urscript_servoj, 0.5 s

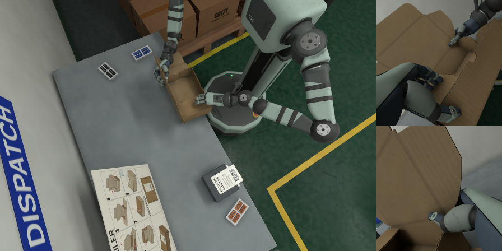R joints 72 34 47 84 -53 0 -15, 537 -32 74, 5 100 -7, 100 -4 5, 0, tips 18 41 102, 20 50 105, 5 49 105, -9 47 102. L joints 63 73 80 135 -3 31 -104, 419 136 70, 29 -29 -91, -79 47 -40, 55, tips 14 -7 105, 18 -71 106, 3 -76 105, -10 -74 102. Torso joints 720. Base. Camera 691 458 977, -16 -26 -95, -89 45 3
servoj([1.2542, 0.5991, 0.8194, 1.4648, -0.9242, 0.0085, -0.2622]) # right
rq_move(255) # right
set_thumb([0.018, 0.041, 0.102]) # right
set_index([0.020, 0.050, 0.105]) # right
set_middle([0.005, 0.049, 0.105]) # right
set_ring([-0.009, 0.047, 0.102]) # right
servoj([1.1049, 1.2722, 1.3940, 2.3538, -0.0599, 0.5433, -1.8089]) # left
rq_move(82) # left
set_thumb([0.014, -0.007, 0.105]) # left
set_index([0.018, -0.071, 0.106]) # left
set_middle([0.003, -0.076, 0.105]) # left
set_ring([-0.010, -0.074, 0.102]) # left
set_torso([0.720])
set_base([0.000, 0.000, 0.0000])

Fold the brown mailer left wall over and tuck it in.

servoj([1.2467, 0.5970, 0.8142, 1.4585, -0.9103, 0.0043, -0.2527]) # right
set_thumb([0.017, 0.071, 0.081]) # right
set_index([0.016, 0.029, 0.094]) # right
set_middle([0.004, 0.036, 0.099]) # right
set_ring([-0.009, 0.041, 0.100]) # right
servoj([1.2256, 1.2121, 1.4120, 2.3868, 0.2405, 0.7047, -1.5612]) # left
rq_move(52) # left
set_thumb([0.012, 0.001, 0.105]) # left
set_index([0.018, -0.079, 0.106]) # left
set_middle([0.003, -0.080, 0.106]) # left
set_ring([-0.010, -0.080, 0.102]) # left
set_base([0.000, 0.000, -0.0002])
